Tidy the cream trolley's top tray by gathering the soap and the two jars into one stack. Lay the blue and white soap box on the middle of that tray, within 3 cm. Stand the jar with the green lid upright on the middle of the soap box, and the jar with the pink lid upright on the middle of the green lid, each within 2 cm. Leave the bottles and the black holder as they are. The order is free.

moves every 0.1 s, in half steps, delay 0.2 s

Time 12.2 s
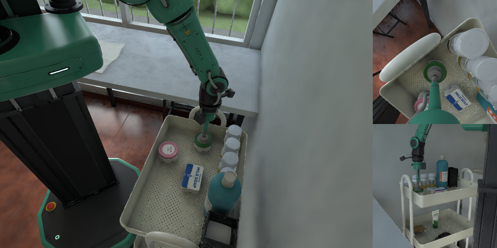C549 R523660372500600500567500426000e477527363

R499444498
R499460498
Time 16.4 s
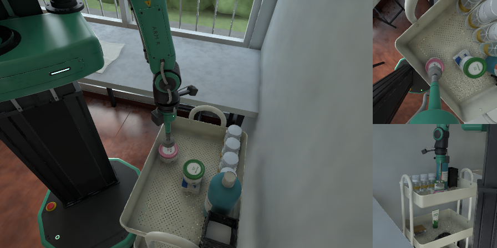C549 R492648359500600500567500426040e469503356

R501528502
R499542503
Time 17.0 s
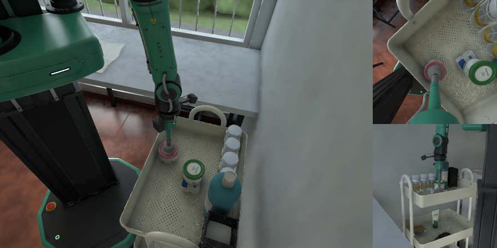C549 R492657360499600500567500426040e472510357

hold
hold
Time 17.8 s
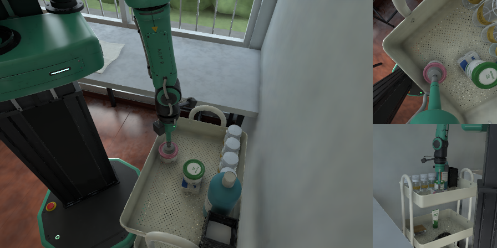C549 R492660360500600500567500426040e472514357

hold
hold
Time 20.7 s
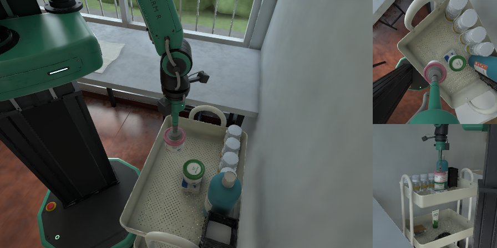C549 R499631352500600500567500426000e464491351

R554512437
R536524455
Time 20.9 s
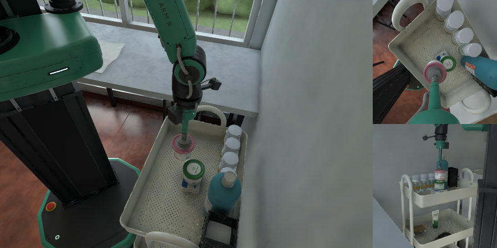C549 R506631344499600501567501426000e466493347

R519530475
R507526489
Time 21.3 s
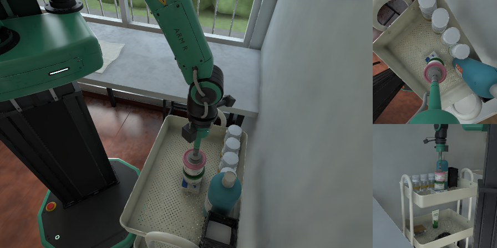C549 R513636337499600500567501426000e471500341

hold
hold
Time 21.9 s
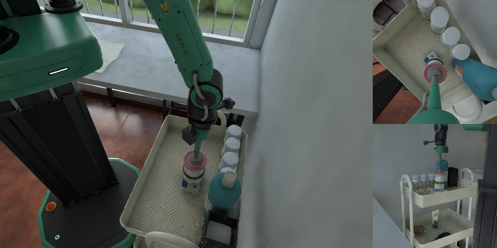C549 R513638336500600500567500426000e471502341

R497488499501500496500
R496468499500500494500
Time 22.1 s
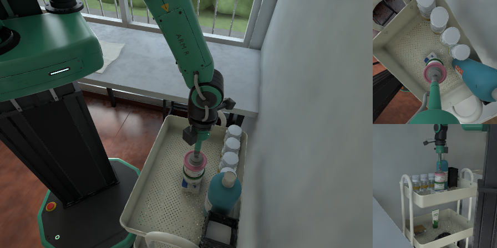C549 R514638336499600500567500426040e471502341

R496454499498500488500
R496450501497500476500
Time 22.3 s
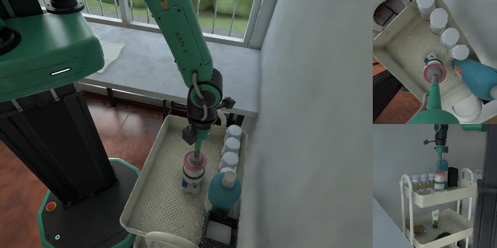C549 R514637336501600500567499426040e471501341

R494450502496500468500
R490450501498500467500
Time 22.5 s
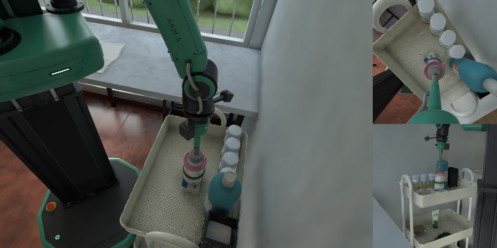C549 R514631336508600499567494426040e468496341

R487452500496500468500
R483454499496500468500
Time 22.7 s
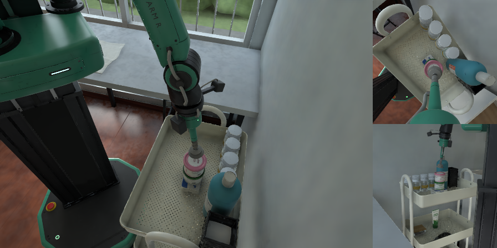C549 R513626336520598498566485426040e463489342

R478456503496500468500
R473458502496500466500
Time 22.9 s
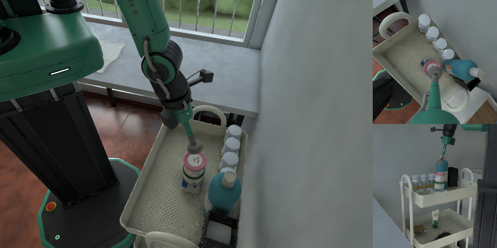C549 R511621336532595496563476426040e458484342

R471462501496500468500
R469466501497500470500
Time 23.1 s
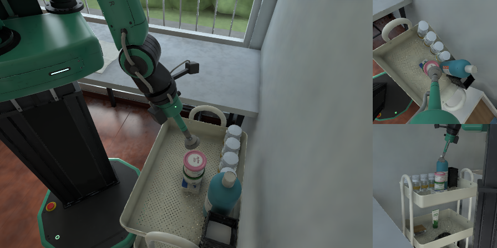C549 R509616337544590495559467427040e453480343

R475474501499500475500
R487488500
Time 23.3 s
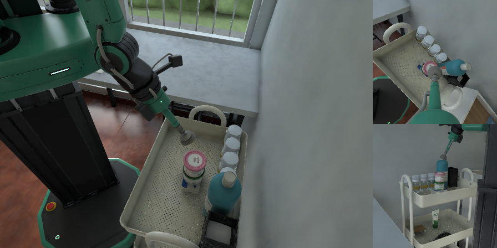C549 R506612337555584494555459427040e448478343

hold
hold
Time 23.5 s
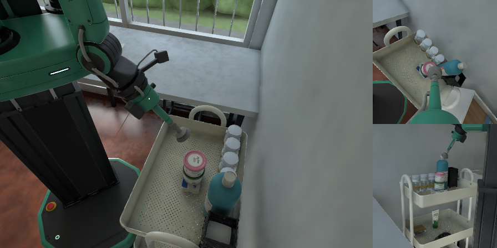C549 R503609337561579494552454427040e446477343

hold
hold
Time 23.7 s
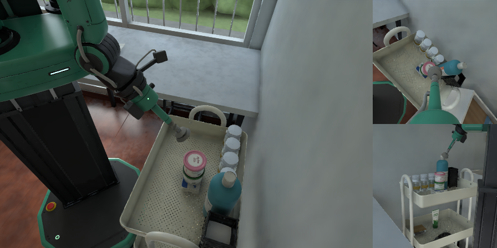C549 R504610337561579494552454427040e446477343

hold
hold
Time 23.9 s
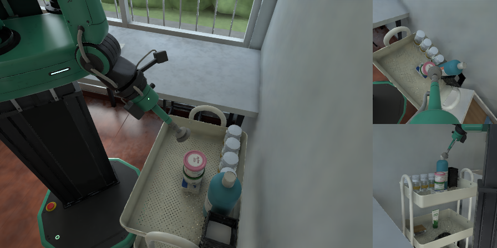C549 R504610337561579494552454427040e446477343

hold
hold
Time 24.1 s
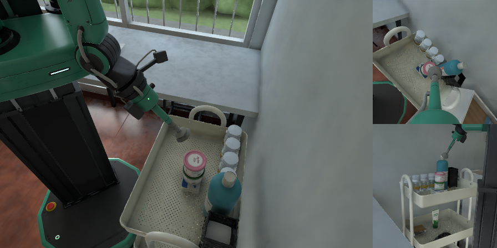C549 R504610337561579494552454427040e446477343

hold
hold
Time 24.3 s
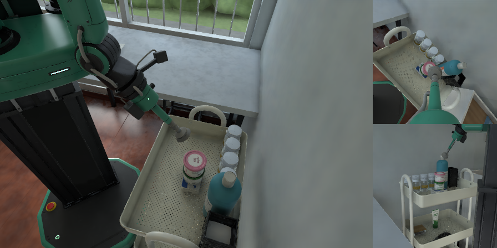C549 R504610337561579494552454427040e446477343

hold
hold
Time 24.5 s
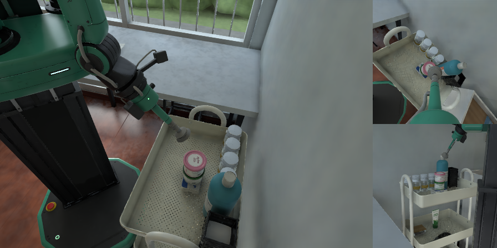C549 R504610337561579494552454427040e446477343

done
